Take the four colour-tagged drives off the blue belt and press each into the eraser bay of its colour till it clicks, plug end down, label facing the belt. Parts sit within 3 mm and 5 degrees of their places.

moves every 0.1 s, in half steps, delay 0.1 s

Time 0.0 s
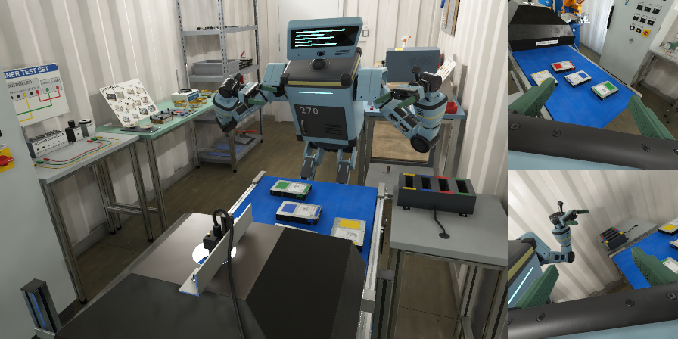C522 R514578640587512453451529417110e455624720 L624580590412526460459505591110e689636639

hold
L504504502506496501500
L509512505514490499500
L515518509523486500500
L519522511530482499500
L520524512532480498500
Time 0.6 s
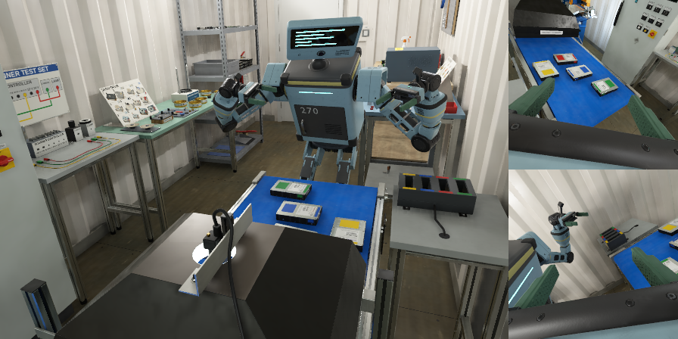C522 R514578640587512453451529417110e455624720 L627583591417533456451491587110e691636642

L520526515532478498500
L521526514532478498500
L521524514532480498500
L521524514534480498500
L521526514534480498500
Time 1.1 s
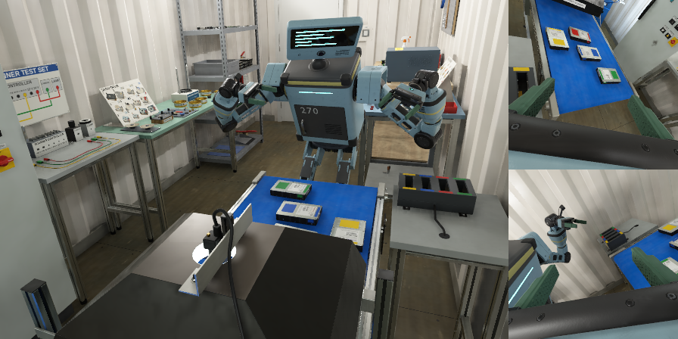C522 R514578640587512453451529417110e455624720 L633590595426548453435468569110e696633646

L520528515532480498500
L521526517532480498500
L521526517533478499500e522482518
L521528517533478499500e528478529
L521530517533480497500e527478527
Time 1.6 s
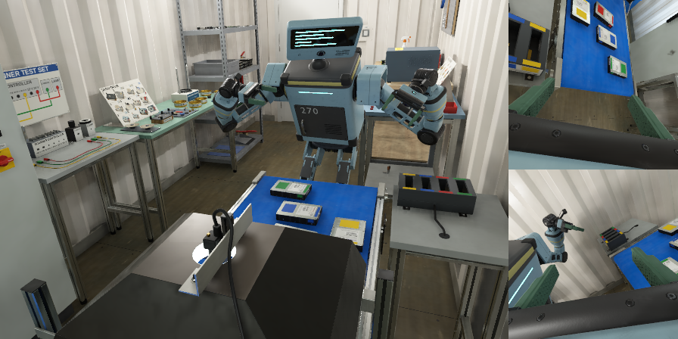C522 R514578640587512453451529417110e455624720 L638598599436563456424451542110e701630651

L521530517533480497500e528474529
L521532517532480498500e527476530
L521532517532480498500e522480528
L519532518533480499500e522476531
L519532518533480499500e518478529
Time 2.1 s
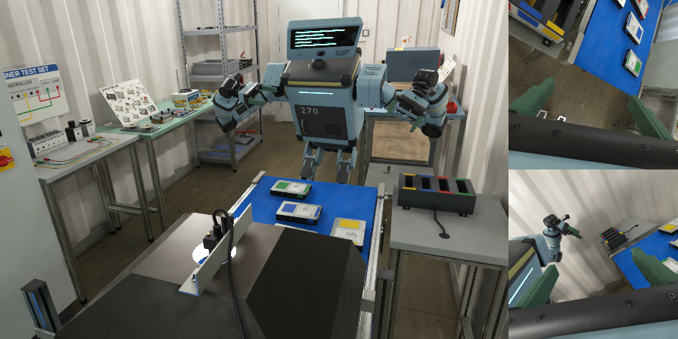C522 R514578640587512453451528417110e455624720 L644606604444576467418444511110e708624659

L519534518533480499500e518480529
L519536518532478498500e518478532
L521536519533478497500e515480529
L521536519533480497500e518472529
L521538519533480499500e515476532
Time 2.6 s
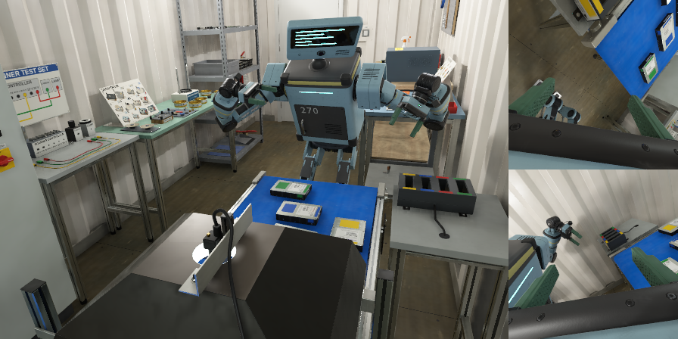C522 R514578640587512453451529417110e455624721 L649616609451585481418447477110e712618667

L519540521533480499500e510484525
L518540519532480498500e506490521
L518540519532480498500e510476522
L519540521533478499500e511472527
L519540521534478498500e509480521
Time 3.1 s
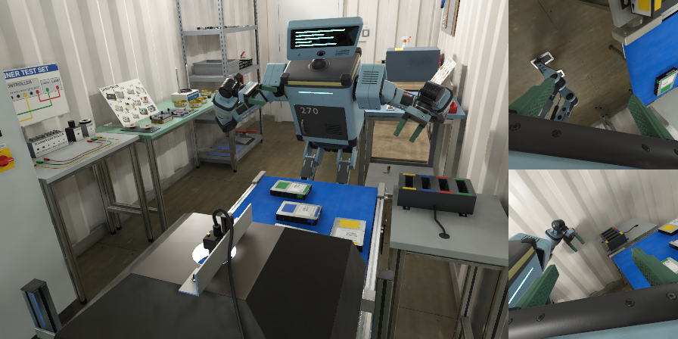C522 R514578640587512453451529417110e455624720 L654627614453588499425460447110e715612674

L521542519533480497500
L519540518532480498500
L518540519532480498500
L518540519532480498500
L518540519532480498500
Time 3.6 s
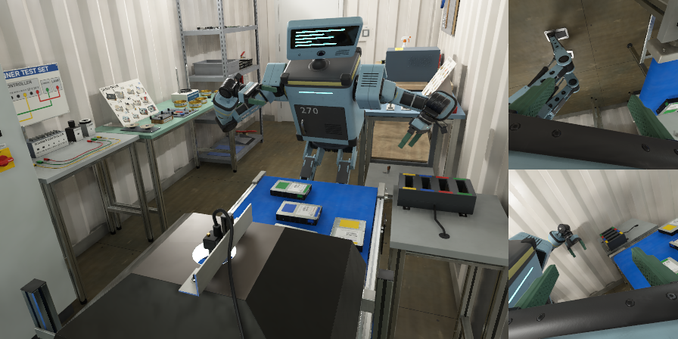C522 R514578640587512453451529417110e455624720 L659638619453587517437481425110e716610678

L516538520532480498500
L514532517527482499500
L512524511520486499500
L508516507513492500500
hold
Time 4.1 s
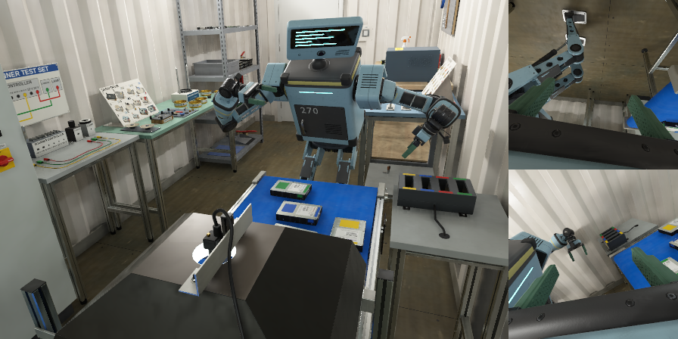C522 R514578640587512453451529417110e455624720 L663646623450582529448499414110e716609679

hold
hold
B500499500
B502496500
B503492501
B505488501
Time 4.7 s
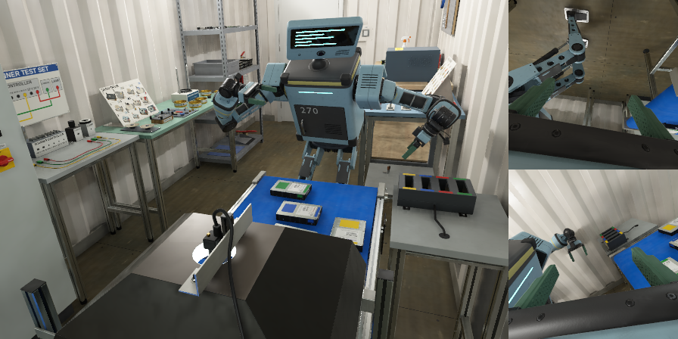C522 R514577640587513453451528417110e453624721 L662646623450582529448499414110e714609679

B507484502
B508481502
B509478502
B511474502
B512471503
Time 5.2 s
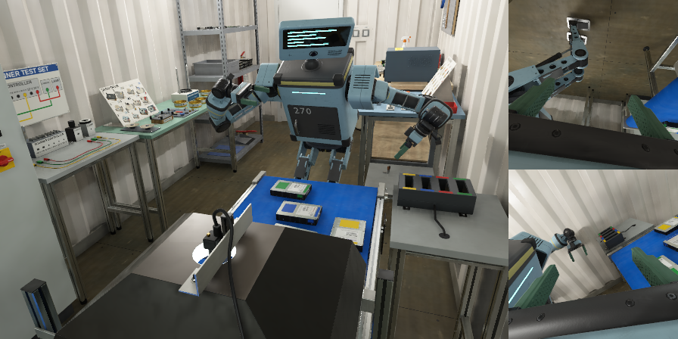C522 R503578640588513453452528417110e441624721 L652646625450582529449499414110e703609681

B513469504
B514467504
B515465503
B515463503
B515462504
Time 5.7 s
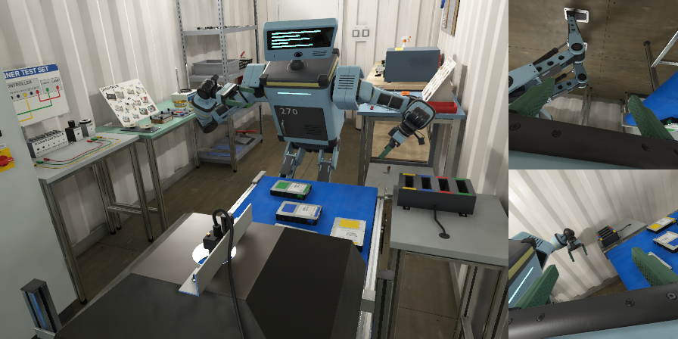C522 R485578641588513455453529417110e422624720 L634646627450582528450499413110e684609684

B516461504
B516461504
B516462504
B516462504
B516463504
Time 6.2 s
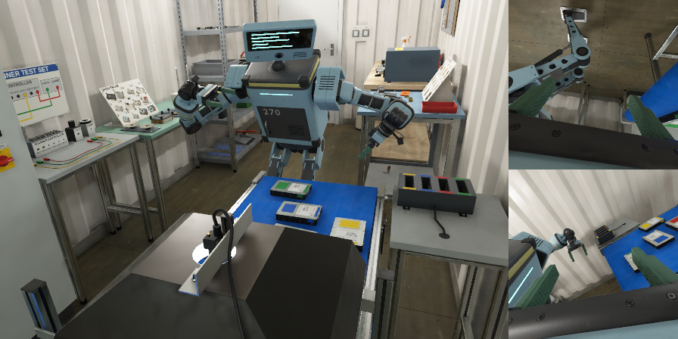C522 R464578641589512456454529416110e399624720 L613646630450582528451499413110e662609688

B515464504
B514466503
B513468503
B512471503
B511473503
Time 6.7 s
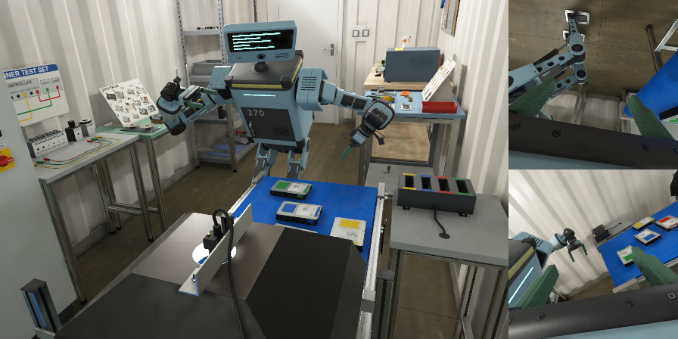C522 R445578641589512457455529415110e380624719 L594646632449582527452499412110e643609690

B510476502
B509479502
B507483502
B505487501
B504491501
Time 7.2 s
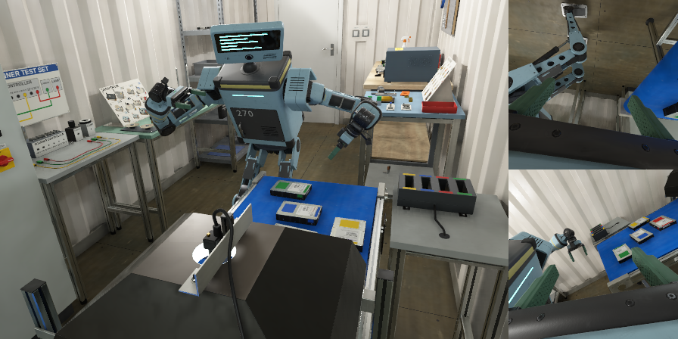C522 R433578641590512458456529415110e368624718 L582646633449582527453500412110e632609692

B502495501
B502498500
B507498500
B517496502
B529494503
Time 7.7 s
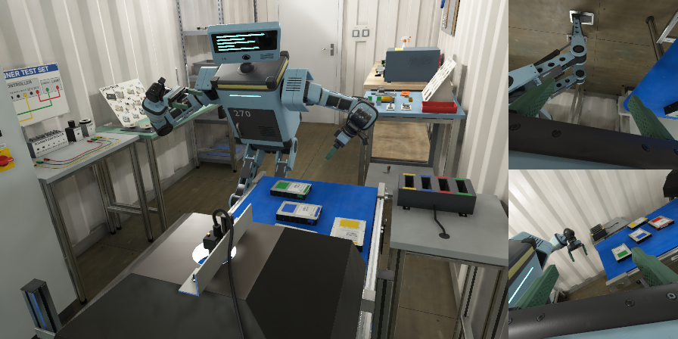C522 R431577640590513458456528415110e365624715 L580646632449582526453499412110e628609690

B539491504
B548489505
B555488506
B560487506
B563487506
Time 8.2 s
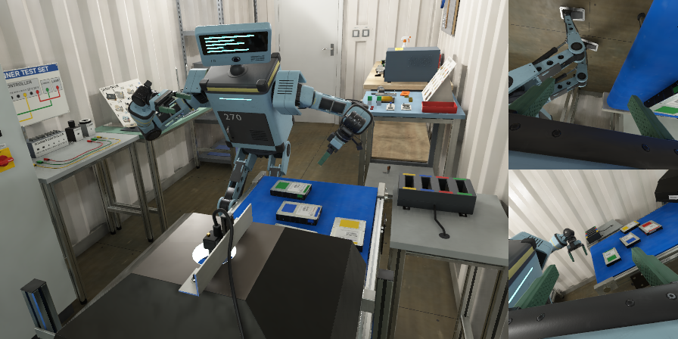C522 R417577619591512460458528414110e349624691 L566646613448582525455499411110e613609670

B565486506
B565486507
B563487507
B559488506
B553489505
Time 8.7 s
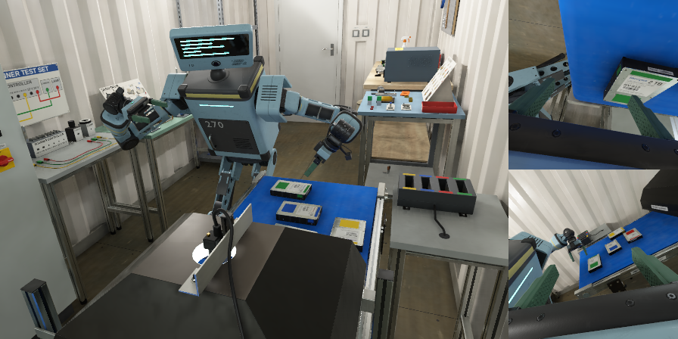C522 R398578587592512462460529413110e330624659 L548646586448582524457500410110e594609645

B545490504
B536492504
B526494503
L502500503500498500500 B515497502
hold
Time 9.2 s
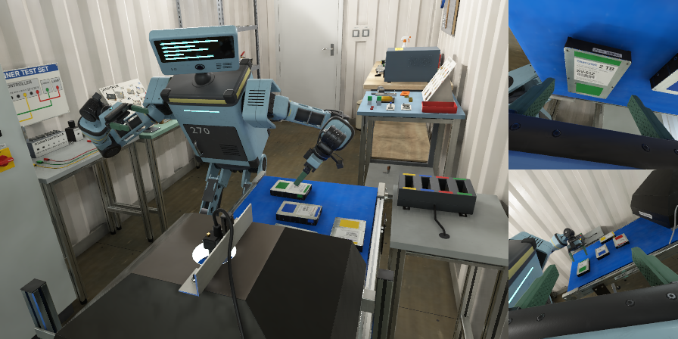C522 R388578569592512463461529412110e320624642 L537646570448582524458500409110e584609631

hold
hold
hold
hold
hold
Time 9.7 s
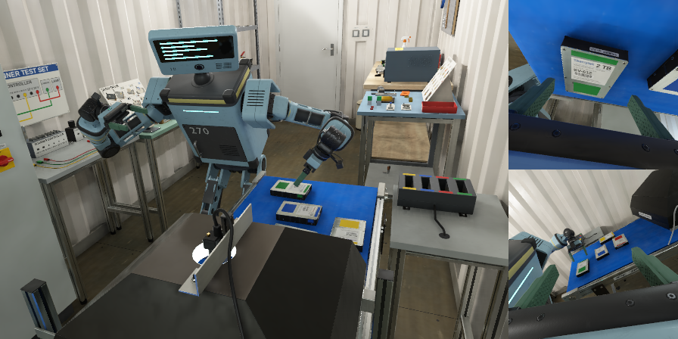C522 R388578569592512463461529412110e320624642 L538646570447582523459500409110e584609632

hold
L493516511
L486534521500498500500
L480546523
L474548518
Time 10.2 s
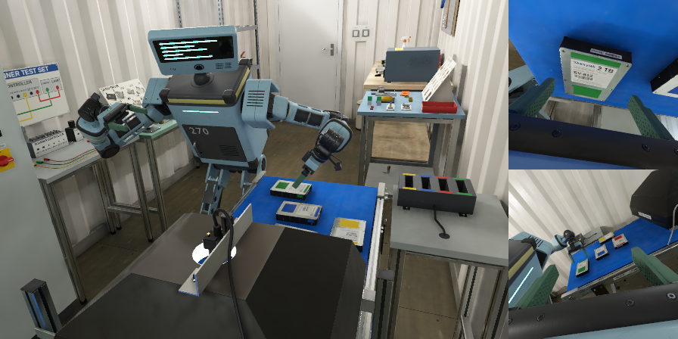C522 R388578569592512463461529412110e320624642 L536651572447582523460500408110e583611635

L473542514498500501500
L476536512
L483528508
L488518504
L494508502
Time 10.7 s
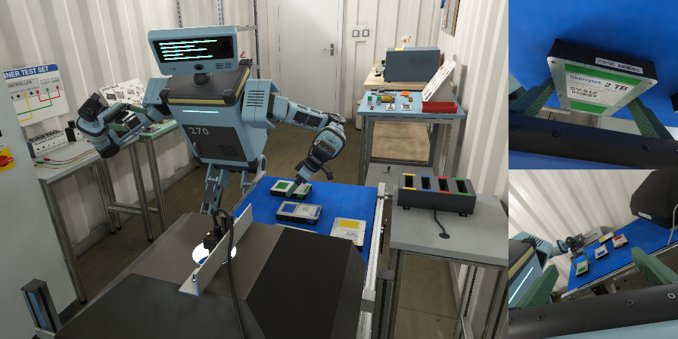C522 R388578569592512463461529412110e320624642 L530661576447582522460499408110e582613637

hold
hold
L500500500500500500460
L500500500500500500460
L500500500500500500460
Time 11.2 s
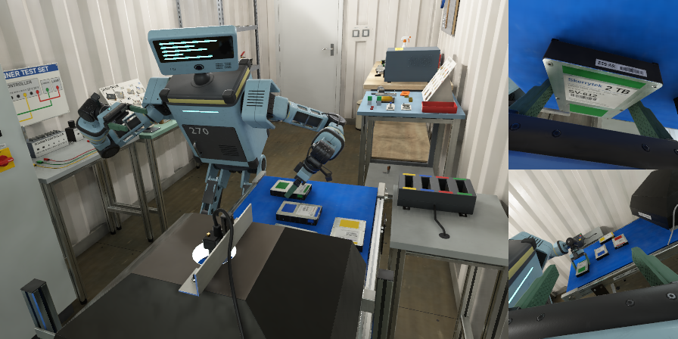C522 R388578569592512463461529412110e320624642 L529661576447582522460499408101e582613637

L500500500500500500490
L500500500500500500490
L500502500500500500490
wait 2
L500474500
L503444498500500497500
L526428487497500490500
L556430473493500482500
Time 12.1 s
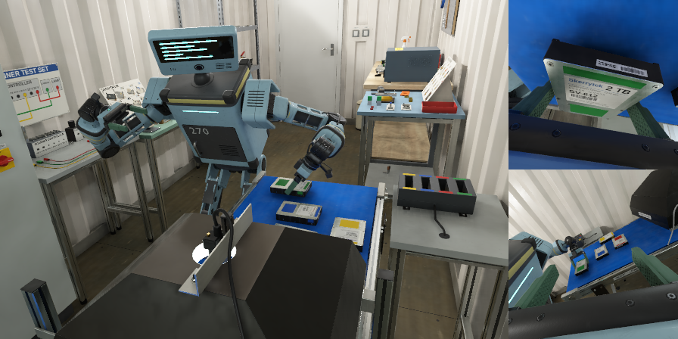C522 R388578569592512463461529412110e320624642 L530654575449583522460500408101e583611636

L578442463490500475500e517462483
L590458456488500469500e521448481
L595466452487500467500e517452483
L597470451487500467500e515452483
L599472451487498467500e512454483
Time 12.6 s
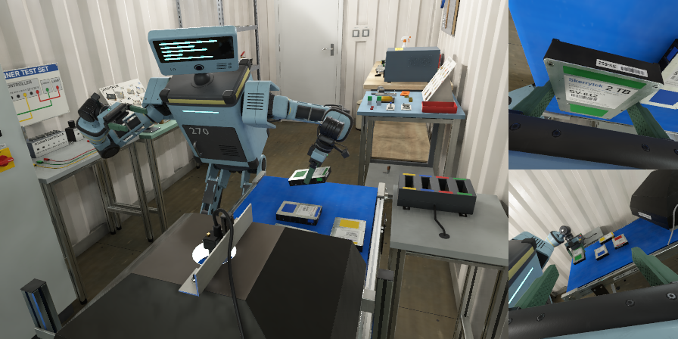C522 R388578569592512463461528412110e320624642 L552642565472595512460500408101e587599632

L599474451485498466500
L598474453485500466500
L599472451485500466500
L599472451485498466500
L599470451485498466500
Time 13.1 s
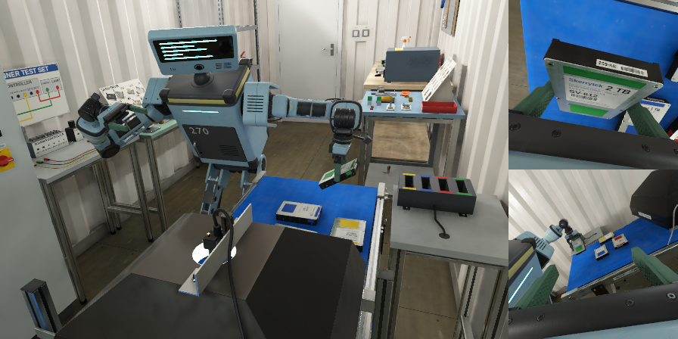C522 R388578569592512463461529412110e320624642 L579635552502600500462501408101e588594627

L599470451485500466500
L599470451487500464500
L599468451487500464500
L598466453485498466500
L599466454484498464500
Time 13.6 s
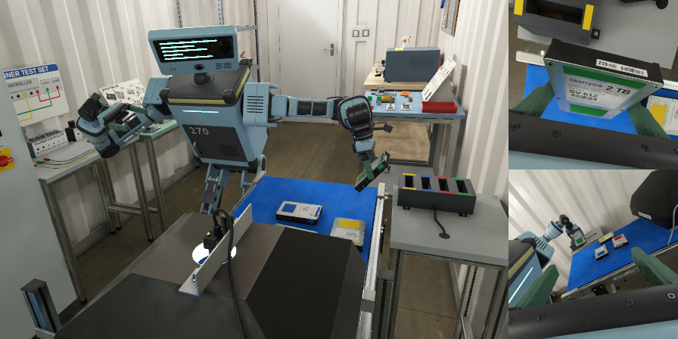C522 R388578569592512463461529412110e320624642 L605628539533594488463501407101e589591621

L599466454484500464500
L599464451485500466500
L598464453485500466500
L592466455485500466500
L587468458487500467500e500486474
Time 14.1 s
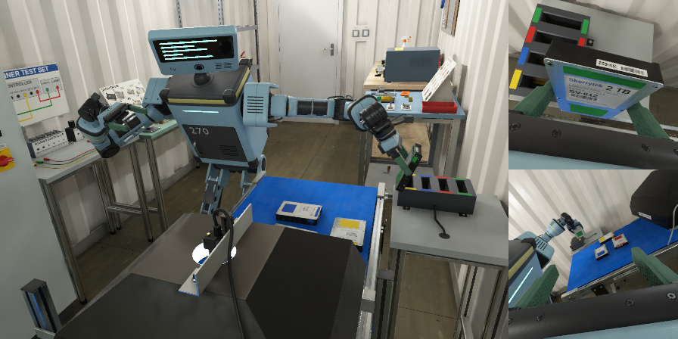C522 R388578569592513463461529412110e320624642 L632620527560577477464500407101e589589614

L572470465489500473500
L552476476491500479500
L528484488494500487500
hold
hold
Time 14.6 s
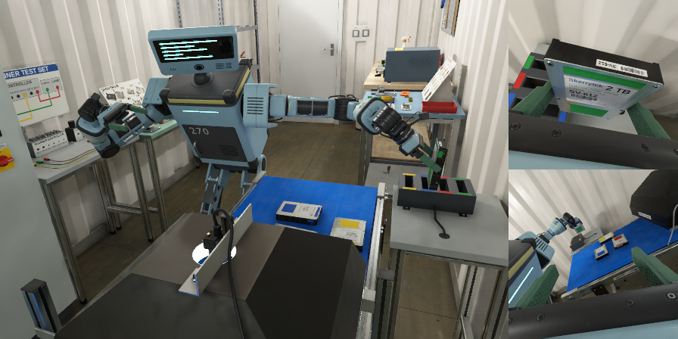C522 R388578569592513463461529412110e320624642 L646615520572563472464500407101e589587610

hold
L527496514499500498500
L555494527498500497500
L579494542498498494500
L587494545498500494500
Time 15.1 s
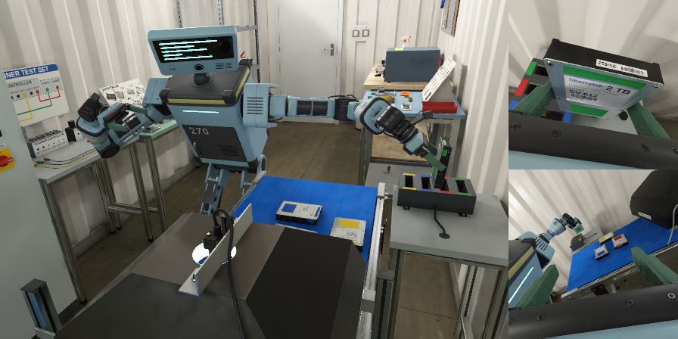C522 R388578569592512463461529412110e320624642 L653615524573562472464500407101e589588613

L594498550498500494500
L593502549497500493500
L582518542
L563534534498498494500
L535540518
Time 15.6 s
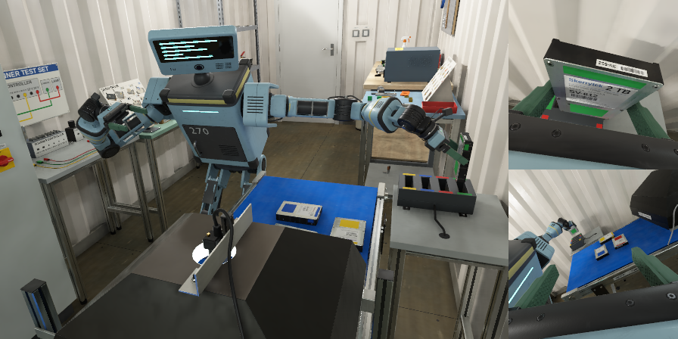C522 R388578569592512463461528412110e320624642 L677618536576558471465500407101e589590613

L511540507
L498530501
L498520501e502496499
L498514501
L498516501
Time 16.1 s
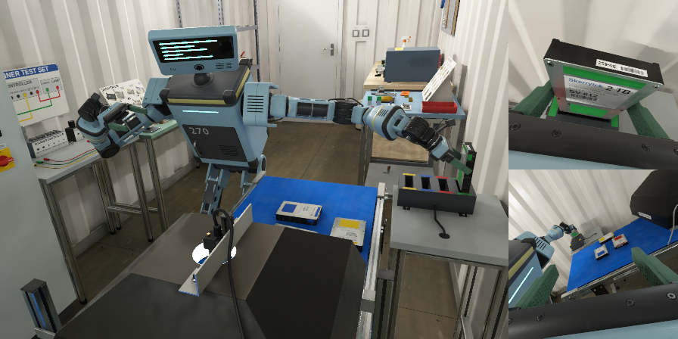C522 R388578569592513463461529412110e320624642 L680627537577557471465500406101e589591613

L498520501
L500528500500500500500
L499528498
L498524501
L498522501
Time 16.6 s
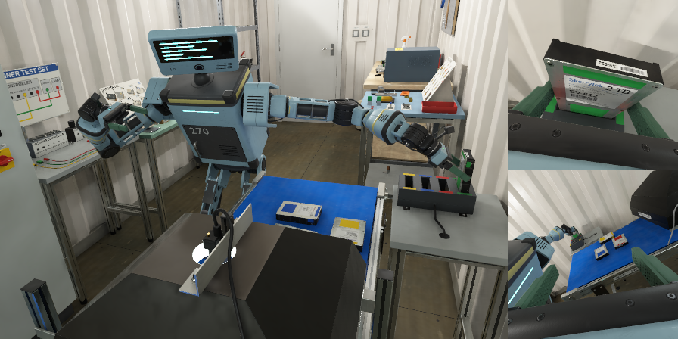C522 R388578569592513463461529412110e320624642 L680634537577557471465500406101e589592612

L500518500
L500516500
L500514500
L501520502
L501526502
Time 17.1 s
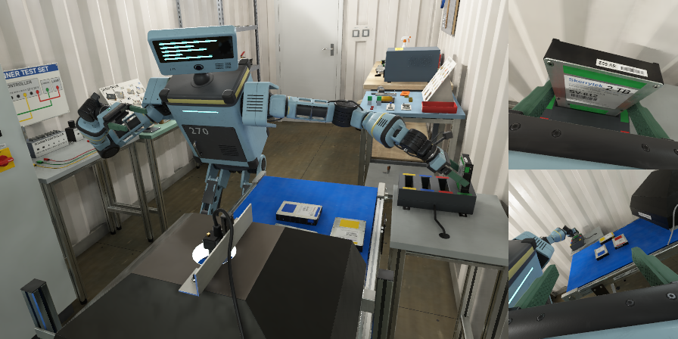C522 R388578569592512463461528412110e320624642 L680638538578556471465500406101e588593611

L503526500
hold
L503518500
L503508500
L500500500
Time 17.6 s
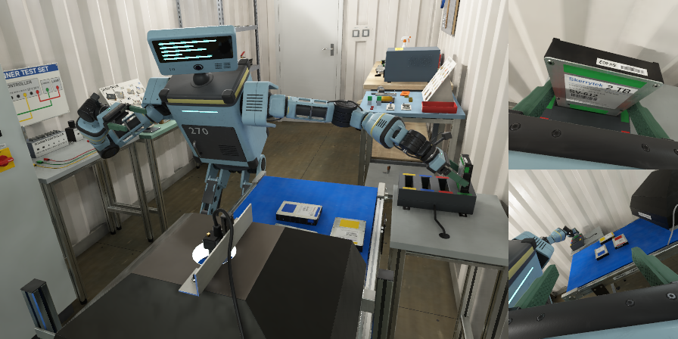C522 R388578569592512463461529412110e320624642 L680638538578556471465500406101e588593612

L500494500
hold
L499492498
hold
hold
L502496499501500502510
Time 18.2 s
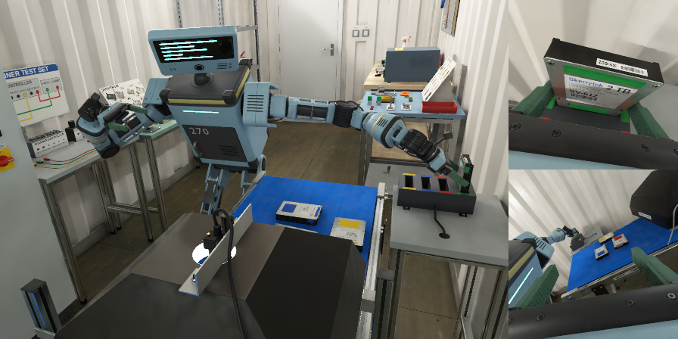C522 R388578569592513463461529412110e320624642 L680638538577557471465500406101e589593612

L502498499
hold
L497502502
L482488507
L464472516
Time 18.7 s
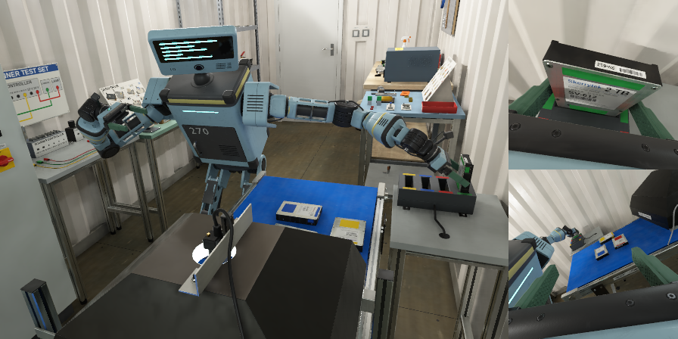C522 R388578569592512463461529412110e320624642 L679637537577557471465500406110e589593613

L446458522
L434452527
L433456525e497492564
L443466522500500500500
L467482513
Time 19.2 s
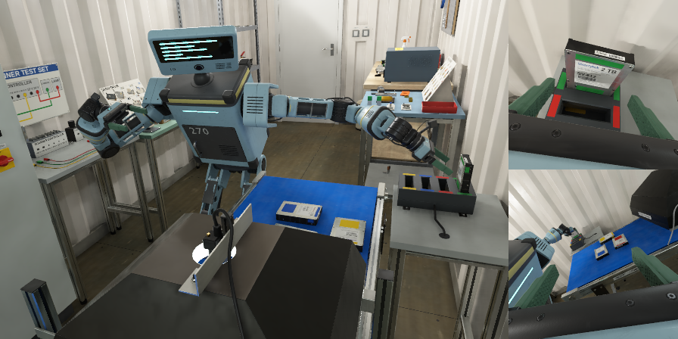C522 R388578569592512463461528412110e320624642 L664626544577557471465500406110e588592630

L488496504
hold
hold
L482504494507508497500
L463506486515516493500
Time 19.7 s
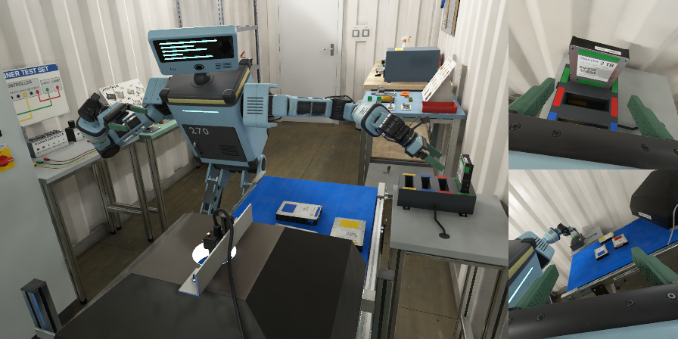C522 R388578569592512463461529412110e320624642 L661625544577557471464500407110e588592631

L449508482519522492500
L443508479522526490500e498506510
L438510478524528488500e498510507
L438510478525526490500
L438510478525526490500e500500497
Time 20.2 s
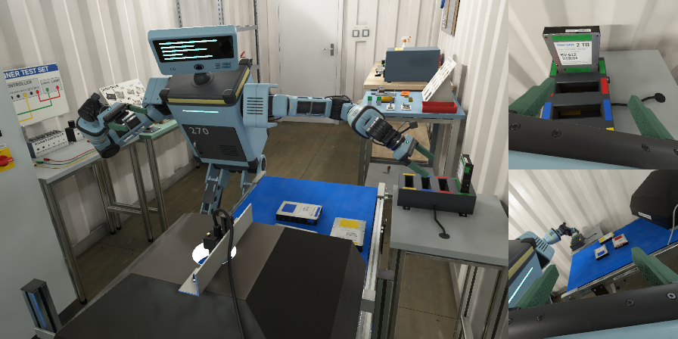C522 R388578569592512463461529412110e320624642 L646627539575557465446522419110e588592633

L437510476525528490500e501504494
L438510478525528490500e501500494
L438510478525528490500e501502492
L437508476524526488500e501504489
L437512476524526488500e502502483
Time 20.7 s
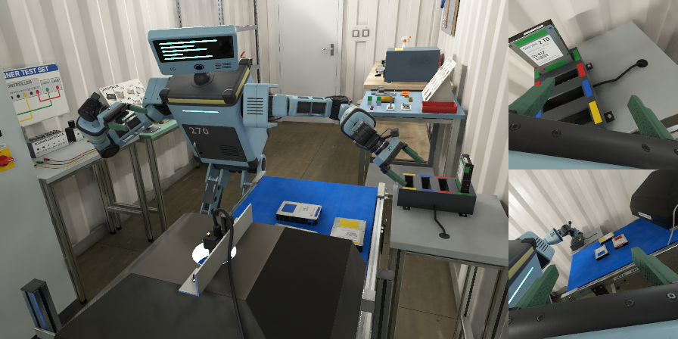C522 R388578569592512463461528412110e320624642 L630630533571558460431545443110e588593631

L438510478525528490500e502498480
L438510480525528490500e502500483
L437510479525526490500e502500478
L437510476525526490500
L438512478525528490500
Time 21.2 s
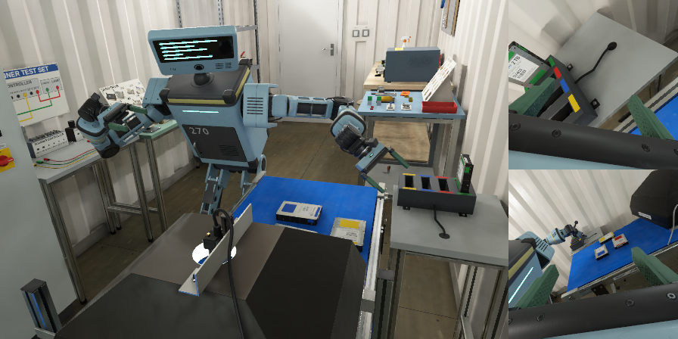C522 R388578569592512463461528412110e320624642 L612632527567561457426563474110e589592625

L437512479525528490500e501502469
L437510479525528490500e500504464
L438510478524528488500
L438510478524526488500
L437510479525526490500e499494457
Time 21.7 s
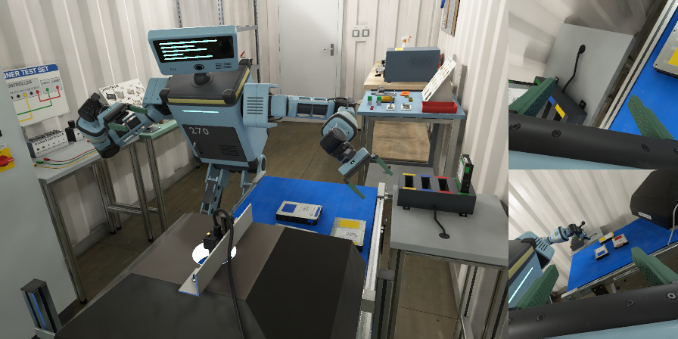C522 R388578569592512463461529412110e320624642 L596635521562564455432572509110e589590616

L437510479525528490500e496502457
L440510479525528490500
L437510479525526490500
L437512479525526490500
L438512480525528490500
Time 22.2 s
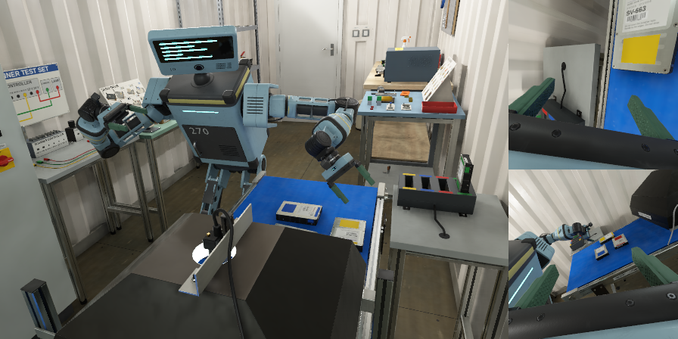C522 R388578569592512463461529412110e320624642 L578637515557569456445572542110e588588602

L438510480524528488500
L438510480524528488500
L437512479525526490500
L438512480527526489500
L438510480525528490500
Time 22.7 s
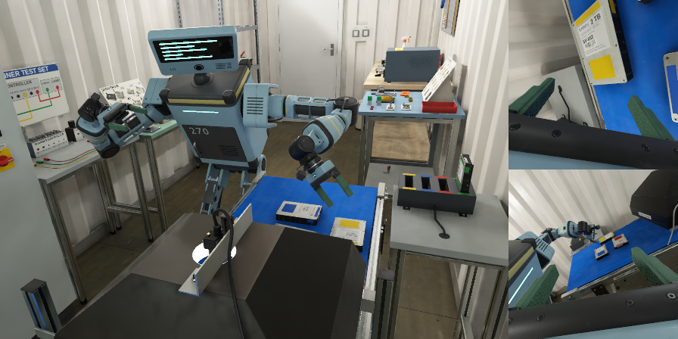C522 R388578569592512463461529412110e320624642 L562640509553574458467563570110e582585586

L438510480525528490500
L440510479525526490500
L440510479525526490500
L438510480525528490500
L438510480524528488500
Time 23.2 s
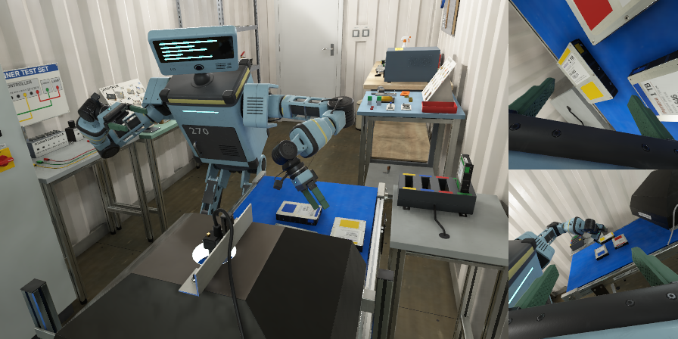C522 R388578569592513463461529412110e320624642 L545643503551578463493546588110e573581570

L438510480524528488500
L438510480525526490500
L438510480525526490500
L438510480525528490500
L439510482525528490500
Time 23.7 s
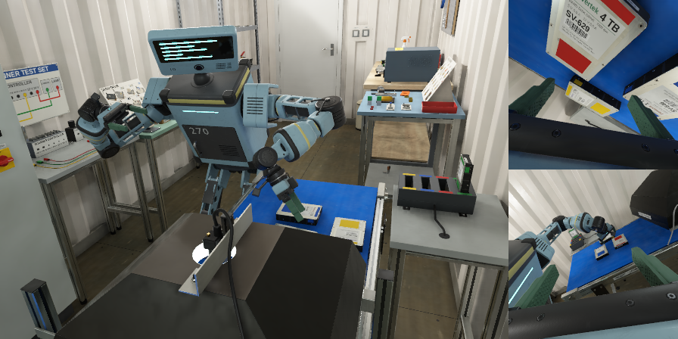C522 R388578569592513463461529412110e320624642 L528645498551580469521524595110e559577555

L442508482524526491500
L445508483521524491500
L453508483519522492500
L466506489515516493500
L482502494507508497500
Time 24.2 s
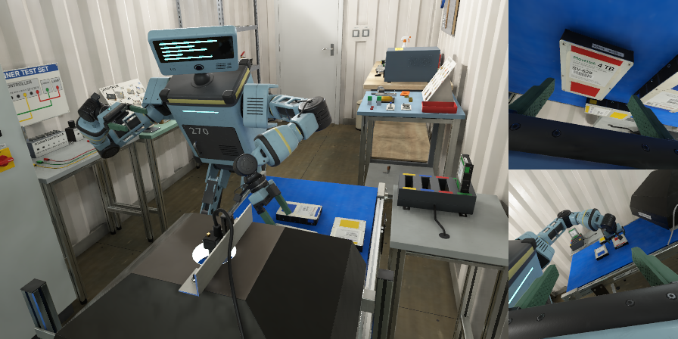C522 R388578569592512463461529412110e320624642 L514648493551582474543502590110e545575546

hold
hold
hold
L509514495
L520530489
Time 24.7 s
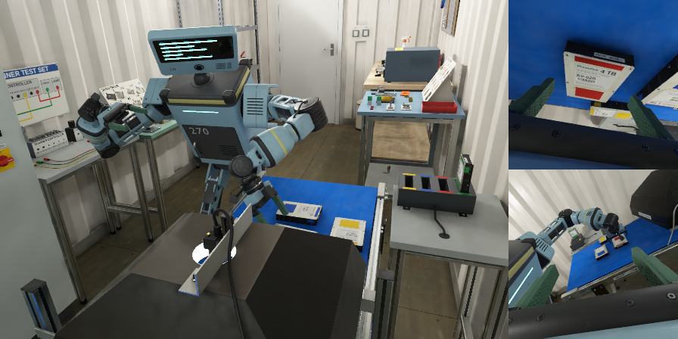C522 R388578569592512463461528412110e320624642 L513649493551582474545500589110e544575546

L528540488e500502500
L527540486498500501500e496496498
L523534487
L521530491
L515520493
